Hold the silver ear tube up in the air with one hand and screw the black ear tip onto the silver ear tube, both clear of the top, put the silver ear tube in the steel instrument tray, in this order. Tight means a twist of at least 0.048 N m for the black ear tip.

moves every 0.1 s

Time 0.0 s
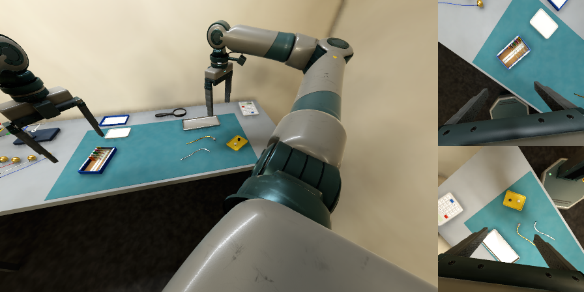C546 R500593398500600500446500416128e580536372 L386590334500600500554500584128e386532249

R501499498500500500496 L501499498500500500491
R500500497500498500500 L504499499502501500500
R497503494500495500488 L509498499504502499477
R493507490500490500500 L517497501508505498500
R489511486500484500489 L526496501512507497478
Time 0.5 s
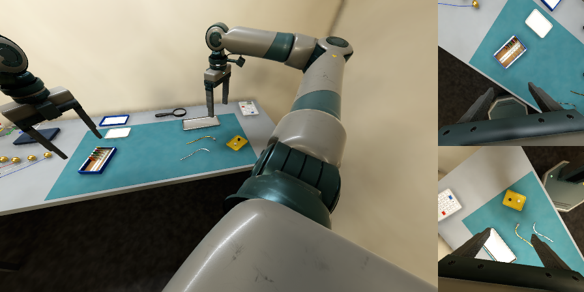C546 R498594397500600500452500412102e580536372 L389590335501600505557495582082e384532247

R485514483500480500500 L534494502516509496500
R483516481500478500489 L539493502518510496477
R483517480500477501500 L541493503518511495500
R483517480500477501489 L542493503518512495490
R483517481500477501500 L542493503518512495500
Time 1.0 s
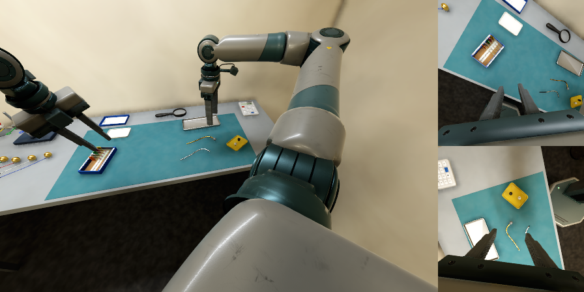C546 R492601390500600500479500402080e575531373 L403588337508596527566475571040e376535237

R482517481500477501489 L541492503519511495500
R482517480500477501500 L541492502518511495500
R482517480500477501488 L541492502518511495500
R482517480500477501500 L535493501516510495500
R482517480500476500500 L527495501512507496500
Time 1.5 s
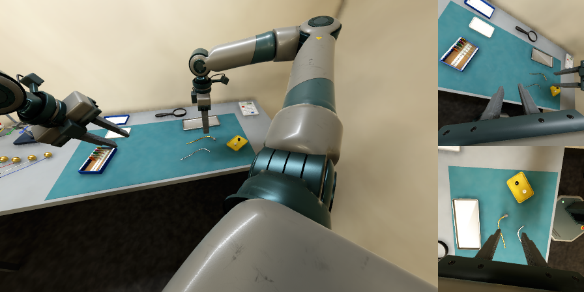C546 R484609382500600500515500401057e568525375 L421585338520585549574454549040e370542230

R482517481500476500500 L517496500508504497500
R482517481500477501500 L510497500
R482517481500477501500 L505498499502502499500
R483517480500477501500 L504498499
R483517480500477501500 L502499499501501500500
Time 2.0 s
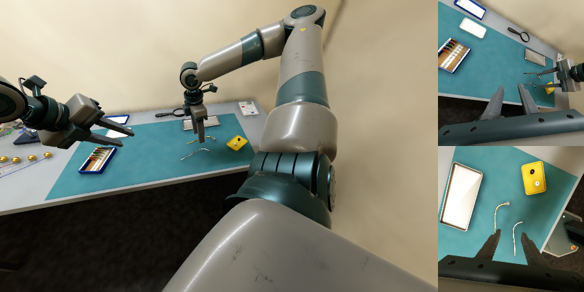C546 R476617375500600500548500412057e557520377 L424585339524582553575450544040e369545229

R483517480500477501500 L501499498
R485514483500480501500
R489510487500485500500
R493505491500491500500
R496502495500495501500 L501499499
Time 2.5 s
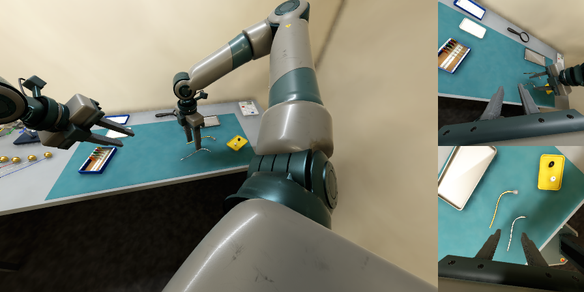C546 R471622369500600500567500425057e548518379 L424585339524581553575450544040e369545229

R498501497500497501500
hold
hold
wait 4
R501498498 L501498497
hold
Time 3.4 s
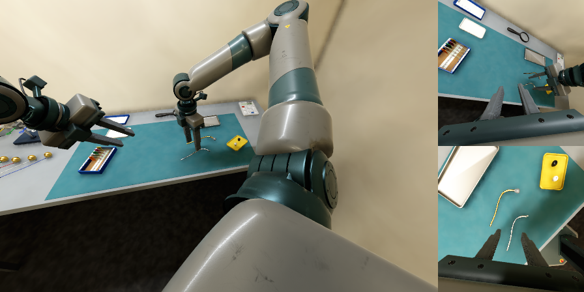C546 R471622369500600500568500427057e547518379 L425585339524581553575450544040e369545229

hold
R501498498 L500498498
hold
hold
R500500499500500500474
R501504499
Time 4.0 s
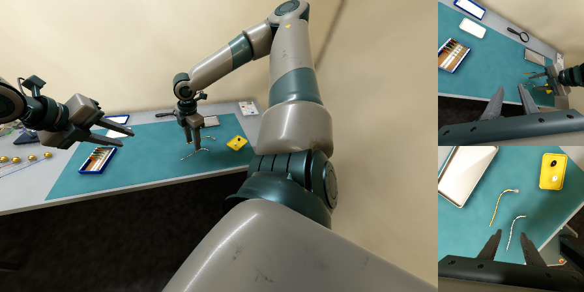C546 R471622369500600500568500427037e548518379 L425584338524581553575450544040e369545229

R501511499500500500487
R502521499500501499500
R503528499e489514507
R502527499e489512506
R501521498
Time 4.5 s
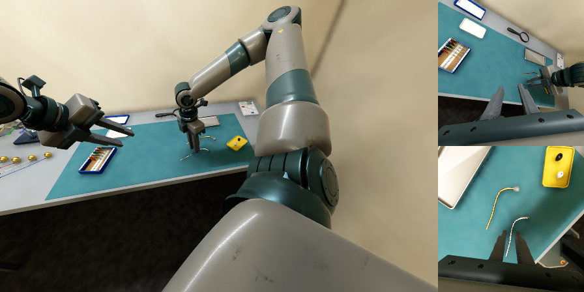C546 R472631369501600500567499426024e545521381 L425584338523581553575450544040e369545229

R501513499
R500507498
hold
hold
R501502499
